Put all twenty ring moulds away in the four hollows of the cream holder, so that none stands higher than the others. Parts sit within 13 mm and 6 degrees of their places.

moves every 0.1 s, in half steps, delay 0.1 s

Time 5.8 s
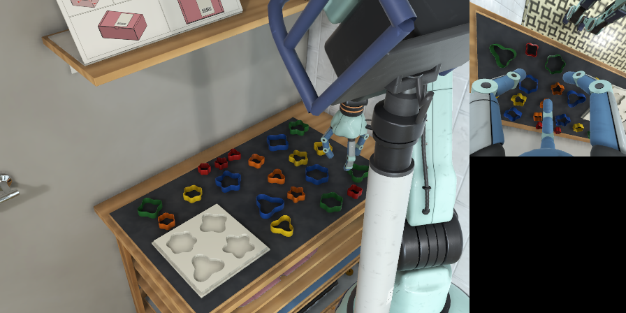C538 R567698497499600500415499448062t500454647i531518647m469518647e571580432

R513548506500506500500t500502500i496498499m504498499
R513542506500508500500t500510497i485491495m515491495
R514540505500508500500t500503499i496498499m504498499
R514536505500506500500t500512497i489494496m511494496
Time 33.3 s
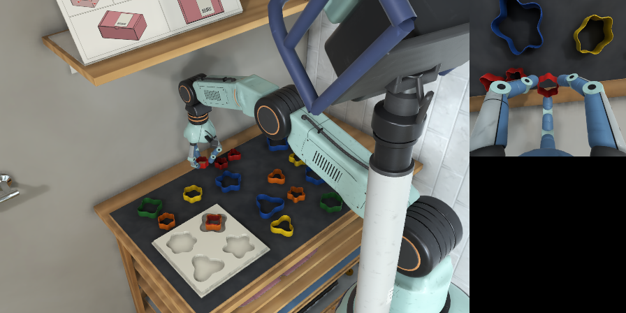C538 R465722529500600501400500497037t500474646i523513647m476513647e520638465

R486492403498494499500
R486498397500494500500
R486498397500494500500
R486498397497496500500
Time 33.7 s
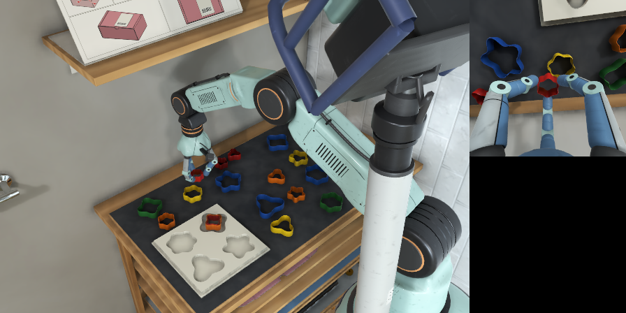C538 R462720509500600501400500493037t500474646i523513647m476513647e519622454

R486498397497496500500
R486500397498494499500
R486502395500494500500
R486504397499494502500
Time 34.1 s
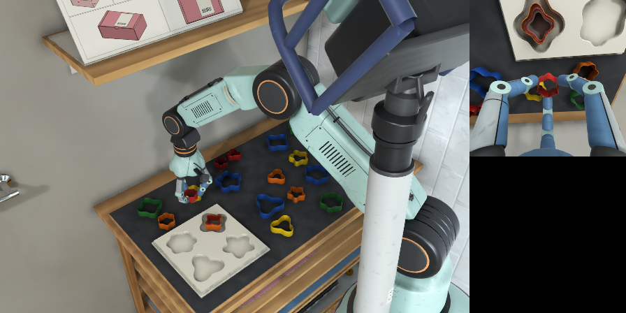C538 R459720487500600501401500489037t500474646i523513647m476513647e518611443

R486508400497494500500
R487510406498494499500
R489512424
R492512442500496500500
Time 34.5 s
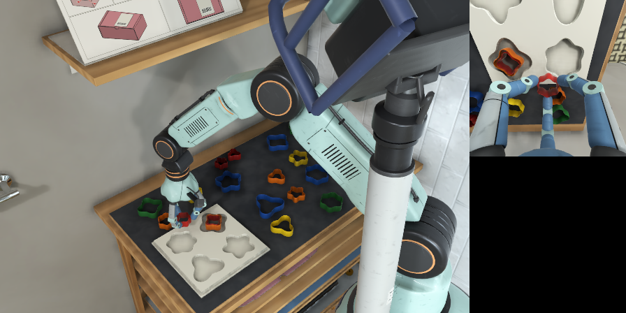C538 R456721465500600501401500485037t500474646i523513647m476513647e517606433

R495510466
R498506485
hold
hold
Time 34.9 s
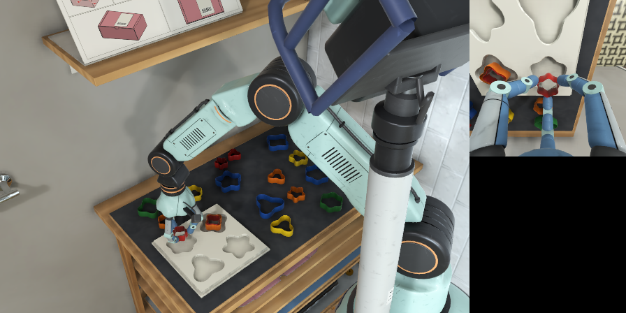C538 R455723457500600501401500483037t500474646i523513647m476513647e515605429

R500500500
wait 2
R501502498500496500500
R503502500498494499500
R503504500498494499500
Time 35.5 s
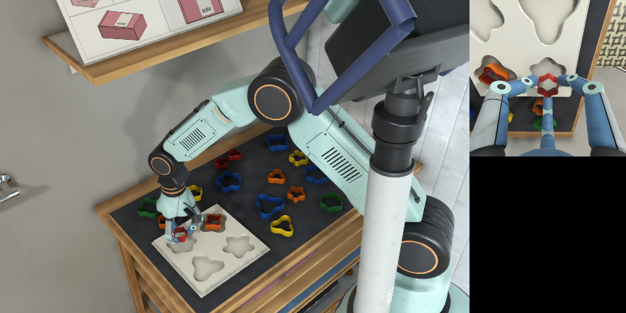C538 R455724456500600501402500481037t500474646i523513647m476513647e515605429

R501508498500494500500
R501514498
R500518500
R500518500
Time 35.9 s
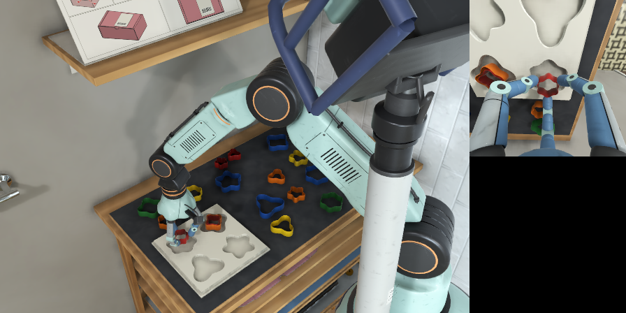C538 R455726456500600500402500478037t500474646i523513647m476513647e515606430

R500518500
R500514500
R500510500i495498498m506499498
R500506500
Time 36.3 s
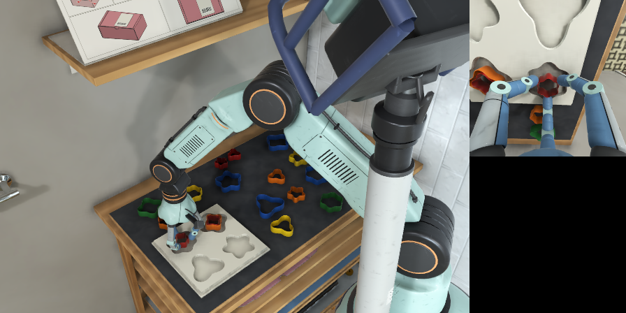C538 R455729456500600500402500478037t500474646i523513647m476513647e513608430

hold
hold
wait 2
R500502500t500502499i497499499m503499499
Rt500499500i499500500m501500500
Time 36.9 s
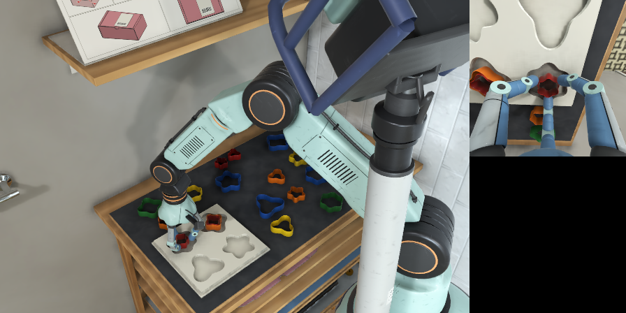C538 R455730456500600500402500478037t500474646i523513647m477514647e513609431

R500502500t500498500i502501500m498501500
Rt500496500i503502500m497502500
hold
Rm499501500
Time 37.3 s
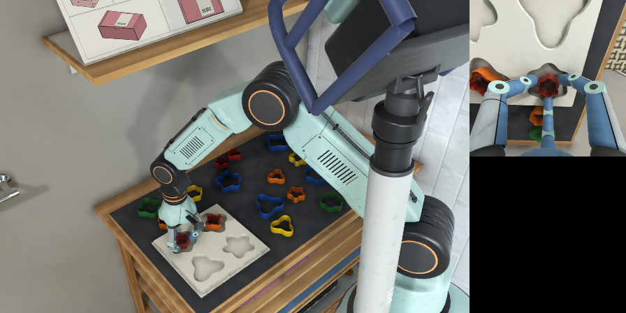C538 R455730456500600500402500478042t500471646i525515647m474516647e513609431

Rt500499500m499500500
R500496500t500499500
R500492500
R500486500
R500480500
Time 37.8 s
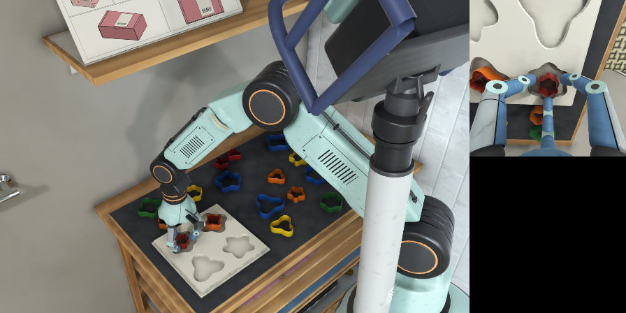C538 R455729456500600500402500478045t500469646i526515647m473516647e513608431

R499476502
R498476506500504500500t500494500i506503500m495503500
R490478518500510500500
R482480530501516498500m495502500
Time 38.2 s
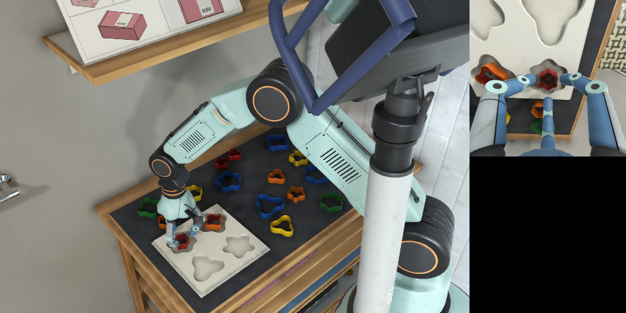C538 R455725457500600500402500479047t500468646i527516647m473516647e515606430

R473488543501524498500t500498500
R467498553500532500500
R463506558500534500500
R464510556500532500500
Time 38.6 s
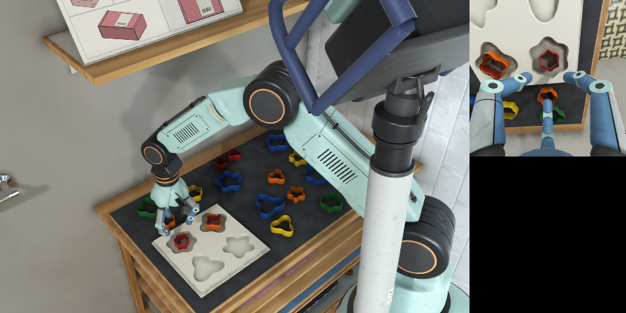C538 R449722466500600500400500497058t500463646i532518647m468518647e513611433

R471510546500528500500
R478510534500520500500
R487508521502512501500
R494506510502506501500
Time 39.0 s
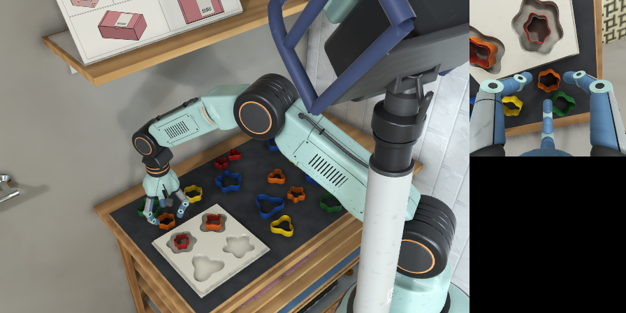C538 R443724476501600500401501517058t500463646i532518647m468518647e509620439

hold
hold
hold
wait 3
R502502501
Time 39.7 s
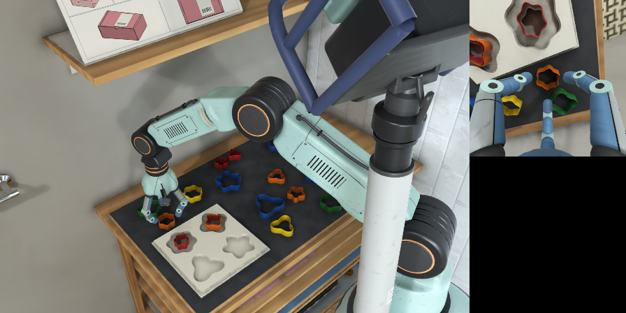C538 R442724477501600500402501520058t500463646i532518647m468518647e508621439

R502506501499500502500
R500510500
R500514500
R498518499
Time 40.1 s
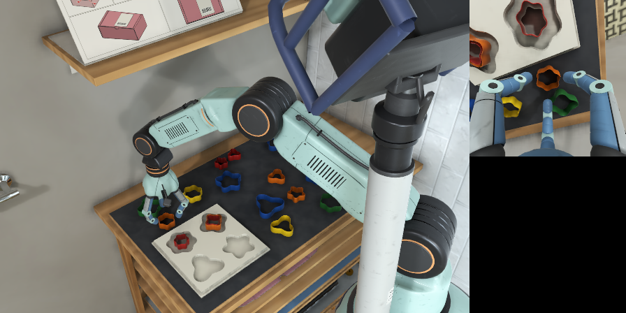C538 R442726477500600500402500520058t500463646i532518647m468518647e508622440

R500520500
R500520500t500504500i495498500m505497500
R500516500
R500512500t500504500i495497500m505497500
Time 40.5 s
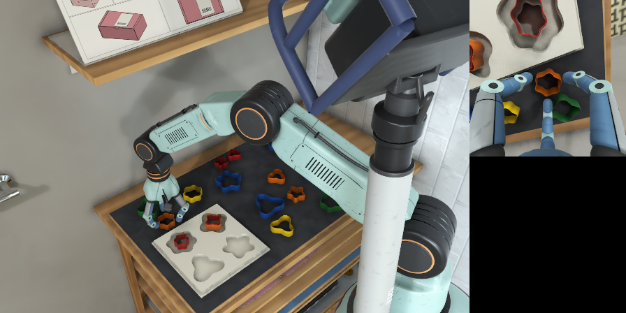C538 R442730477500600500402500520054t500465646i530518647m470517647e507624440

R500508500t500504500i496497500m505497500
Rt500504500i496497500m505497500
Rt500501500i495497500m502499500
Rt500502499i496498498m504498498
